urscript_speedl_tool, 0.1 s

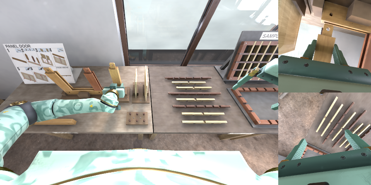R 420 284 184, 0 100 0, -71 0 71, 110. L -136 465 383, 1 45 89, -100 0 1, 46. Base. Head 0 55. Camera 611, 0 82 57, 100 0 0

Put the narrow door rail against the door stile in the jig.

speedl(in_tool([0.000, 0.000, 0.000, 0.00, 0.00, 0.00]), a=5) # right
rq_move(0) # right
speedl(in_tool([0.026, 0.003, 0.040, 0.00, 0.00, 0.00]), a=5) # left
rq_move(173) # left
set_base([0.000, 0.000, 0.00])
set_head([0.00, 0.00])
